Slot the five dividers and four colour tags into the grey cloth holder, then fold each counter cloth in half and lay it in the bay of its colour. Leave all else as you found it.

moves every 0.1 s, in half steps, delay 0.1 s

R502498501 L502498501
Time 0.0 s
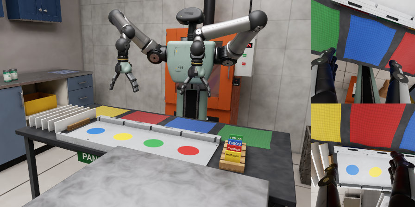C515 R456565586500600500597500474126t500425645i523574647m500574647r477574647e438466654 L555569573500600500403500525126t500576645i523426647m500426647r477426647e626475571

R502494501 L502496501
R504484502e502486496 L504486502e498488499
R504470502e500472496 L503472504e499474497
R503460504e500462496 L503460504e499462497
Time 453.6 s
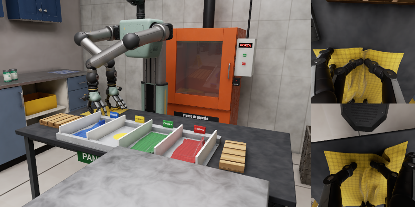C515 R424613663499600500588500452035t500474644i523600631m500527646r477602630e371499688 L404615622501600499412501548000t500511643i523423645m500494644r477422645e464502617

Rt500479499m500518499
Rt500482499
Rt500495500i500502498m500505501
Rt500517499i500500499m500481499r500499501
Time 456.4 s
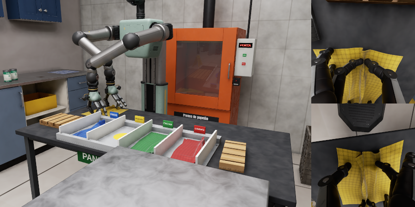C515 R424611663505600497588495452059t500461645i523600632m500538647r477599632e366498691 L404615622501600499412501548000t500511643i523423645m500494644r477422645e465502617

R499496502496500494500
R499496502496500494500
R500496500498500495500
hold
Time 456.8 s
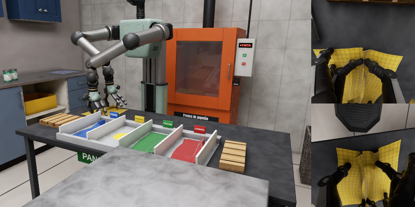C515 R424611663509599495587490453059t500461645i523602629m500538646r477599632e363498694 L404615622501600499412501548000t500511643i523423645m500494644r477422645e465502617

R502498501
hold
hold
R502504501
R501508503
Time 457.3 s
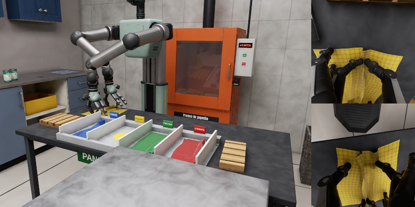C515 R424611663510599495587489453059t500461645i523602629m500538646r477599632e362498695 L404615622501600499412501548000t500511643i523423645m500494644r477422645e465502617

R501508503
R499506502
R494504504
R488502507
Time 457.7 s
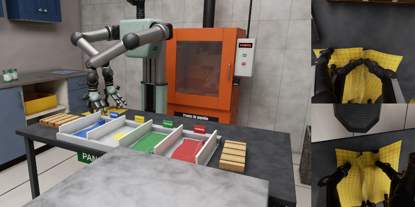C515 R424612663510599495587489453059t500461645i523602629m500538646r477599632e362499695 L404615622501600499412501548000t500511643i523423645m500494644r477422645e465502617

R482502509t500498500
R480502510
R479502512t500496500
R480502513t500495501e489490510
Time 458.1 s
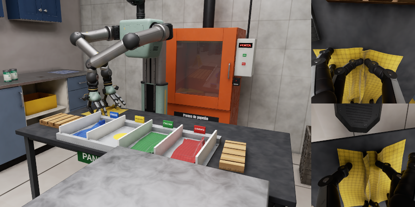C515 R421612664510599495587488453056t500464644i523602629m500538646r477599632e360499697 L404615622501600499412501548000t500511643i523423645m500494644r477422645e464502617

R481502511t500494501e488494512
R481502511t500493501e487496514
R480502513t500493501e486498515
R480502513t500492501
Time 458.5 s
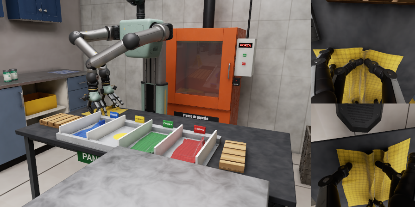C515 R417612666511599495587488453056t500464644i523602629m500538646r477599632e358497699 L404615622501600499412501548000t500511643i523423645m500494644r477422645e465502617

R479502512t500492501
R479502512t500491501
R480502513
R481502511t500491500
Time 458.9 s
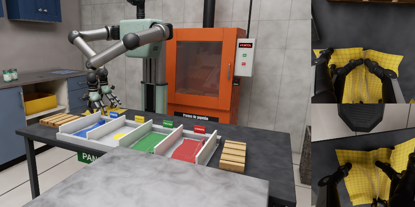C515 R413612668510599495587488453057t500462645i523602629m500538646r477599632e355496702 L404615622501600499412501548000t500511643i523423645m500494644r477422645e465502617

Rt500491500
R495504506
hold
hold
R504500502499500502500t500501500m500497500r500503497
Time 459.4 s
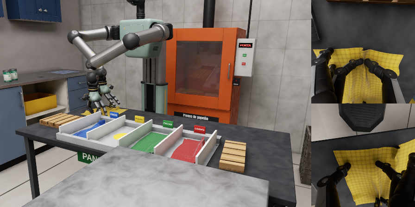C515 R411612669510599495587488453060t500460645i523602629m500538646r477599632e354496704 L404615622501600499412501548000t500511643i523423645m500494644r477422645e464502617

R507496499501500503500t500503500m500494499
R513492495503500504500t500515498i500496503m500478496r500501499
R517490493502500505500t500502500i500501500m500499500r500504496
R520496492502500505500t500500501r500502498
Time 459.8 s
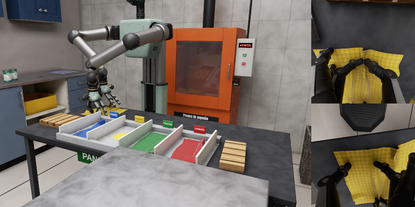C515 R412612668508600496588491453048t500464644i523601630m500529645r477598633e356496701 L404615622501600499412501548000t500511643i523423645m500494644r477422645e465502617

R525500490504500506500
R526502488504500506500r500505496
R526502488504500506500
R526502488503500508500r500506494e536502466
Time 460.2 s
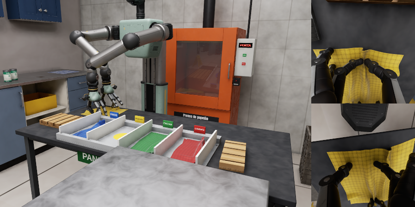C515 R417611666504600498588496452052t500464645i523603629m500534646r477597634e361497695 L404615622501600499412501548000t500511643i523423645m500494644r477422645e465502617

R526502488503500508500r500503497e539500465
R522502491r500503497
R519502493
R516502494
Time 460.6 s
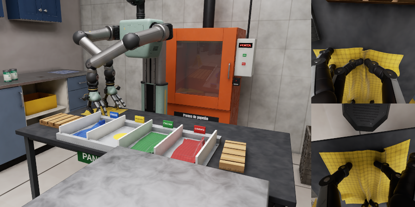C515 R421612663499600500588501452052t500464645i523603629m500534646r477600632e369497689 L404615622501600499412501548000t500511643i523423645m500494644r477422645e464502617

R515504496 L501500503
R510504498
R504504500
hold
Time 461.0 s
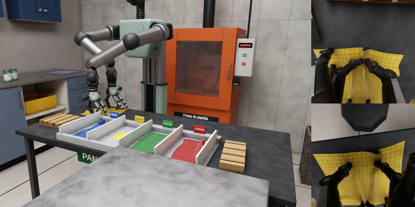C515 R424613662499600500588501452052t500464645i523603629m500534646r477600631e371499687 L404615622501600499412501548000t500511643i523423645m500494644r477422645e464502617

R499502502
R499504502m500501501
Rt500500499
Rm500501501
hold
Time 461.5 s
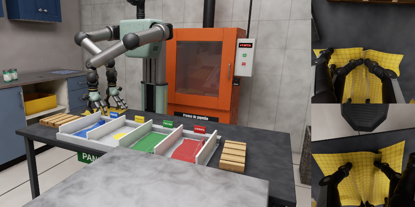C515 R424613662499600500588501453052t500464645i523603629m500534646r477600631e371499687 L404615622501600499412501548000t500511643i523423645m500494644r477422645e464502617

Rt500502500m500499501r500502498
Rt500505500m500495500
Rt500509500m500492500
Rt500511500m500489500
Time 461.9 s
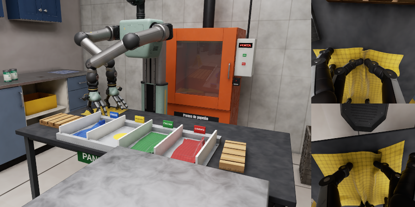C515 R425613662500600500588500453049t500466645i523603629m500533646r477600632e371499687 L404615622501600499412501548000t500511643i523423645m500494644r477422645e464502617

Rt500512500m500500501
Rt500511497i500497503m500480495r500502499
Rt500522491i500494505m500460484r500499501
Rt500530485i500494505m500449472r500495504
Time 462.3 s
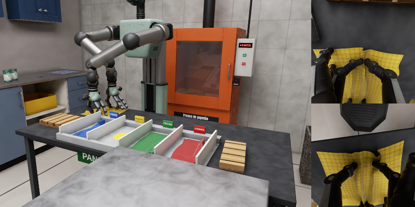C515 R424614662500600500588500453025t500479643i523602630m500522645r477600632e371499687 L404615622501600499412501548000t500511643i523423645m500494644r477422645e464502617

Rt500528486i500494505m500464478r500494505
Rt500520491i500494505m500478489r500494505
Rt500515495i500494505m500484495r500494505
R502498501t500510497i500493505m500490498r500494504
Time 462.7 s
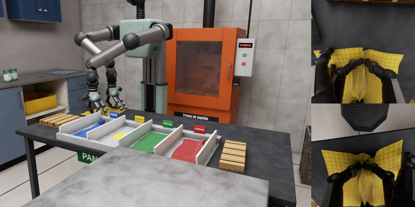C515 R424614662499600500588501452000t500488641i523594636m500505639r477594637e371499687 L404615622501600499412501548000t500511643i523423645m500494644r477422645e464502617

Rt500507498m500496500
Rt500505499m500499501
Rt500503500i500498501m500502502
Rt500502500m500503502
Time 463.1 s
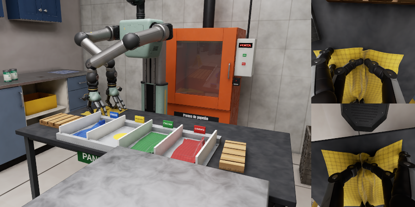C515 R424614662499600500588501452001t500488643i523588640m500506642r477585643e371499687 L404615622501600499412501548000t500511643i523423645m500494644r477422645e464502617

Rt500501500i500501499m500504502r500506496
Rt500500501m500504502r500508494
Rt500499501i500502498r500510493
Ri500503498m500503501r500509493
Ri500504497m500502501r500509493
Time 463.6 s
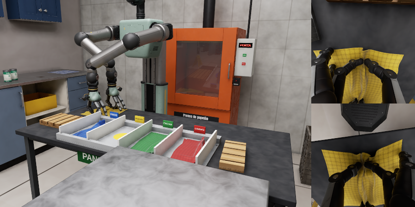C515 R424614662499600500588501452004t500488643i523589640m500510645r477588640e372499687 L404615622501600499412501548000t500511643i523423645m500494644r477422645e464502617

Rt500503499i500505497m500496499
Rt500508497i500501500m500488495r500505496
Rt500513495i500496503m500481491r500502499
Rt500512495i500496503m500483492r500499500
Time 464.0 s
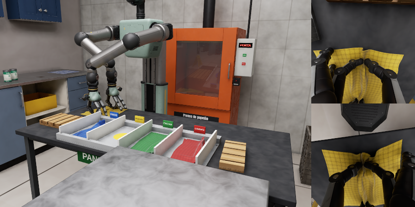C515 R424614662499600500588501452001t500489643i523594636m500508644r477592638e372499687 L404615622501600499412501548000t500511643i523423645m500494644r477422645e464502617

Rt500512495r500498501
Ri500498501r500496502
Rt500513495i500499501r500493504
Ri500498501r500493504
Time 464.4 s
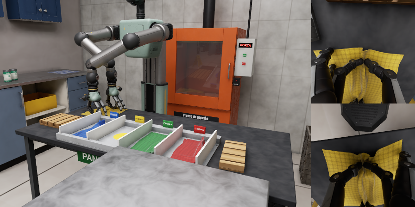C515 R424614662499600500588501452000t500490643i523589640m500507644r477589639e372499687 L404615622501600499412501548000t500511643i523423645m500494644r477422645e464502617

Ri500497502m500483491r500493504
Rt500513494i500498501m500482491r500494503
Ri500498501
R501494503r500497501 L502494501
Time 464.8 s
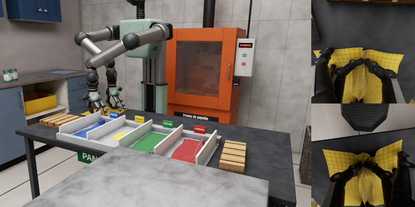C515 R424614662499600500588501452000t500490644i523587641m500508644r477581644e372499687 L404615622501600499412501548000t500511643i523423645m500494644r477422645e464502617

R499484502i500498501r500497501 L504482502
R497476501i500497501 L504472500
R498472504i500497501 L504470500
R500472504i500497501 L504472500
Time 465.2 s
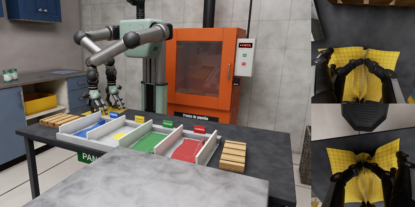C515 R424610662499600500588501452000t500490644i523583643m500508644r477578645e370497688 L404612622501600499412501548000t500511643i523423645m500494644r477422645e465500616

R499472502i500496502 L504474500
R497474501i500496502 L504474502
R497474501 L504472502
R499480502e501482498 L504480502
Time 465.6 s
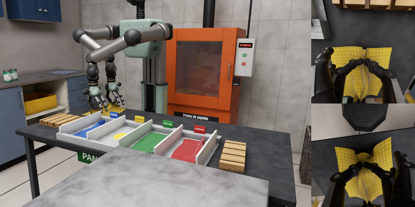C515 R423604662499600500588501452000t500490644i523579645m500508644r477578645e369493688 L405606622500600499412501548000t500511643i523423645m500494644r477422645e467496614

hold
Ri500499500
L502498501
hold
hold
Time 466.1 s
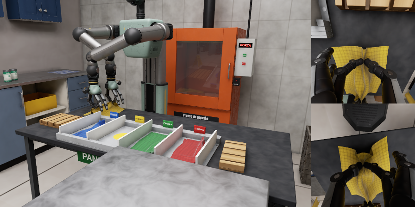C515 R423603662499600500588501452000t500490644i523577645m500508644r477578645e369491688 L405604622501600499412501548000t500511643i523423645m500494644r477422645e468495613

R500494500 L501494503
R500488500 L502488501
R500480500 L500478500
R500470500 L500470500
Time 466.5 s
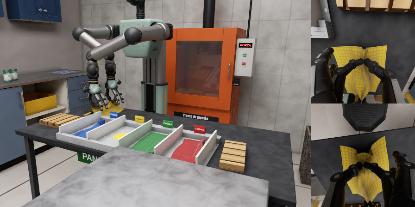C515 R423601662499600500588501452000t500490644i523577645m500508644r477578645e369490688 L405603621501600499412501548000t500511643i523423645m500494644r477422645e468494613

R500462500 L502462501
R502456501 L502456501
R501454498 L500452500
R501452498 L501452498
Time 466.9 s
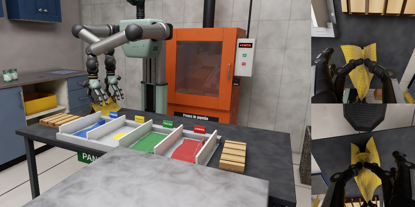C515 R423593662499600500588501452000t500490644i523577645m500508644r477578645e367485689 L405594621500600499412501548000t500511643i523423645m500494644r477422645e469490612

R501452498 L501452498
R500454500 L501452498
R501454498e497464505 L502452501e498464504
R501454498 L500452500e495456506
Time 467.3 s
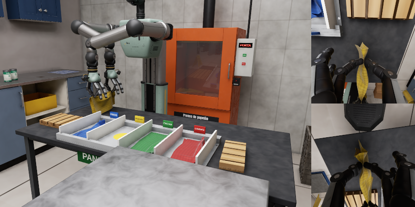C515 R423582661499600500588501452000t500490644i523577645m500508644r477578645e366476691 L405583620500600499412501548000t500511643i523423645m500494644r477422645e471481611

R501452498 L501452498e494456508
R498452499 L503452499
R499452497 L501454498
R499454493 L499454493
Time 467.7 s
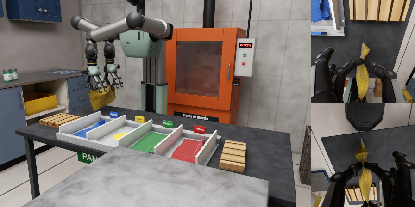C515 R422573661499600500588501452000t500490644i523577645m500508644r477578645e366471692 L405574620500600499412501548000t500511643i523423645m500494644r477422645e471474611

R497456488 L498456486e495462511
R495460482500498500500e505466507 L495460478e491460514
R493466472e514456502 L492464471500498500500
R492472467500498500500e515462501 L492474467
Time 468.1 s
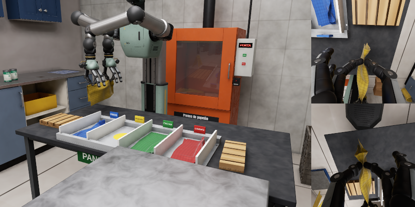C515 R422564657499600500588501453000t500490644i523577645m500508644r477578645e366464694 L404565616500600499412501547000t500511643i523423645m500494644r477422645e472466613

R490480462500498500500e512480497 L491480460500498500500
R488488461500498500500e512494493 L489488459500496500500
R487492458500496500500 L488492456500496500500
R487494458 L490494457
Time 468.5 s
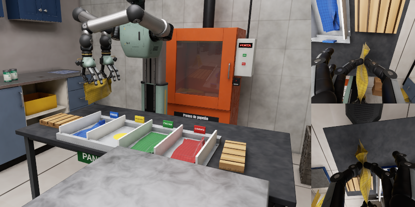C515 R419560648499600500589501455000t500490644i523577645m500508644r477578645e369458693 L401561606501600500411501545000t500511643i523423645m500494644r477422645e471464614

R490496462500498500500 L490494462500498500500
R490496466500498500500 L491494464
R493496474 L493496472499498502500
R495498482499498502500 L497498483
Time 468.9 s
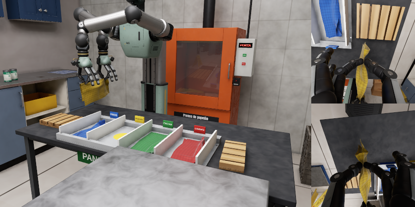C515 R417559639499600501590501456000t500490644i523577645m500508644r477578645e372459691 L399560597501600500410501544000t500511643i523423645m500494644r477422645e468465616

R498498490 L499498493500498500500
hold
hold
L501498503
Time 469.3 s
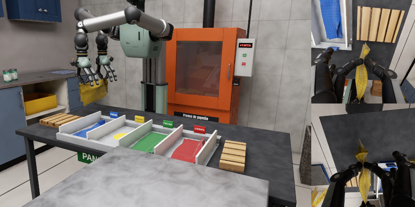C515 R416559637498600501590502457000t500490644i523577645m500508644r477578645e374459689 L398561596500600500410500543000t500511643i523423645m500494644r477422645e467466616

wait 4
Li500502501r500502501
Li500504501
Li500510504r500510504
Li500510503r500510504
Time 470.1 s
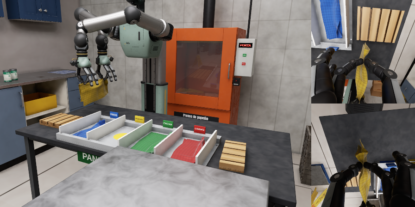C515 R416559637498600500590502457000t500490644i523577645m500508644r477578645e374459690 L398561596500600500410500543000t500511643i523426646m500494644r477424646e467466616

Li500510503r500510503
Li500510503r500510503
Li500510502r500510503
Li500510502r500510502
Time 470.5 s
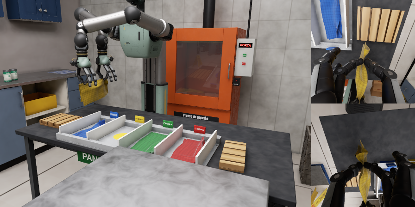C515 R416559637498600500590502457000t500490644i523577645m500508644r477578645e374459690 L398561596500600500410500543000t500511643i523438650m500494644r477436650e467466616

Li500510502r500510502
Li500510501r500510502
Li500510501r500510501
Li500510501r500510501
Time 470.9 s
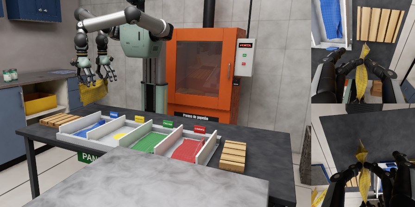C515 R416559637498600500590502457000t500490644i523577645m500508644r477578645e374459690 L398561596500600500410500543000t500511643i523452652m500494644r477450653e467466616

Ri500496501r500496501 Li500510500r500510501
Ri500495502r500495502 Li500510500r500510500
Ri500490504r500490504 Li500510500r500510500
Ri500490503r500490503 Li500510499
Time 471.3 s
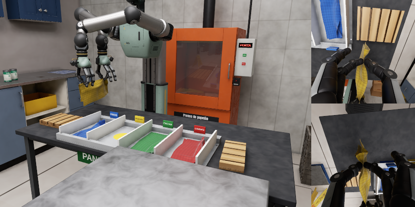C515 R416559637498600500590502457000t500490644i523574646m500508644r477574646e374459690 L398561596500600500410500543000t500511643i523462652m500494644r477461653e467466616

Ri500490503r500490503 Li500509499r500506499
Ri500490503r500490503
Ri500490502r500490502 Li500505499r500504499
Ri500490502r500490502 Lr500504499
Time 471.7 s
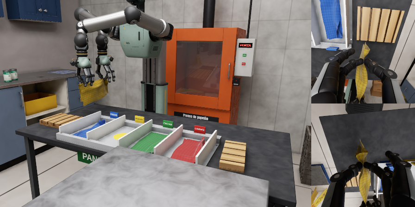C515 R416559637498600500590502457000t500490644i523561650m500508644r477561650e374459690 L398561596500600500410500543000t500511643i523472651m500494644r477468652e467466616

Ri500490502r500490502 Li500503499
Ri500490501r500490501 Li500503499r500503499
Ri500490501r500490501 Li500502499r500503499
Ri500490501r500490501 Li500502499r500503499
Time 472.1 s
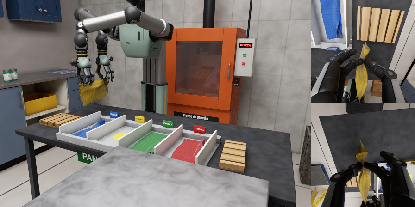C515 R416559637498600500590502457000t500490644i523549652m500508644r477549652e374459689 L398561596500600500410500543000t500511643i523476650m500494644r477472651e467466616

Ri500490500r500490500 Li500502499r500503499
Ri500490500r500490500 Li500502498r500503499
Ri500490500r500490500 Lr500502499 B502505500
Ri500492499r500492499 Li500502498r500502499 B506513500
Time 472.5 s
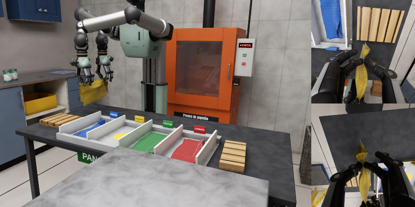C515 R416559637498600500590502457000t500490644i523537653m500508644r477537653e374459690 L398560596500600500410500543000t500511643i523478648m500494644r477475650e467466616

Rr500494499 Li500502499r500502499 B511523500
Ri500496499r500496499 Lr500502499 B516533500
Ri500496499r500496499 Lr500502498 B519541500
B523547500
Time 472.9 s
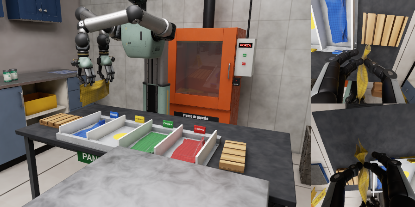C515 R421559627499600500590501457000t500490644i523530652m500508644r477530652e379459680 L404560585501600500410501543000t500511643i523480647m500494644r477478649e471466607

Ri500497499r500497499 Lr500502498 B525552500
Ri500497499r500497499 B527556500
Rr500497499 B528559500
Ri500498499r500497499 B529561500
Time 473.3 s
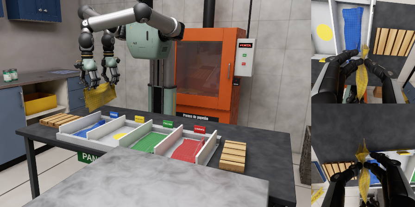C515 R433559603499600500590501457000t500490644i523526650m500508644r477526650e390459658 L416561561501600500410500543000t500511643i523480647m500494644r477480646e482466585

Ri500498499r500498499 B528560500
Ri500498499r500498499 L504498500 B527557500
Ri500498499r500498499 B526554500
Ri500498498r500498498 B523549500
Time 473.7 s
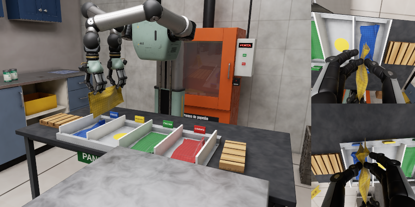C515 R447559577498600501590502457000t500490644i523523649m500508644r477523649e403459633 L429561535500600500410500543000t500511643i523480647m500494644r477480646e496466559

B520542500
Ri500498498r500498498 B517535500
Ri500498499r500498499 B512526500
B508518500
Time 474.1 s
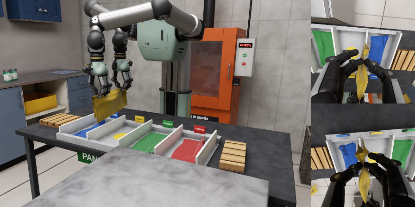C515 R456559560498600501590502457000t500490644i523521647m500508644r477520647e412459614 L438561518500600500410500543000t500511643i523480647m500494644r477480646e505466540

B504508500
hold
hold
hold
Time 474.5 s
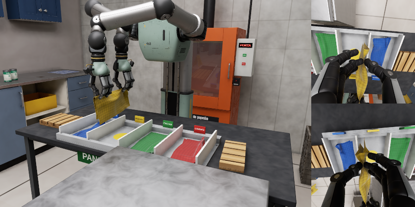C515 R457559557498600500590502457000t500490644i523520647m500508644r477520647e415459609 L440560515500600500410500543000t500511643i523480647m500494644r477480646e508466536

hold
hold
hold
hold
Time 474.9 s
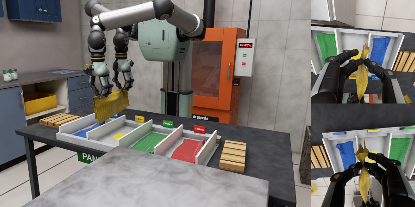C515 R457559557498600500590502457000t500490644i523520647m500508644r477520647e415459609 L440560515500600500410500543000t500511643i523480647m500494644r477480646e508466536

hold
hold
hold
L501498503
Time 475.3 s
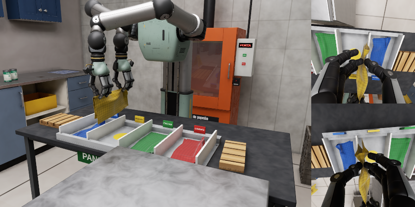C515 R457559557498600500590502457000t500490644i523520647m500508644r477520647e415459609 L439560515500600500410500543000t500511643i523480647m500494644r477480646e508466536

hold
hold
hold
hold
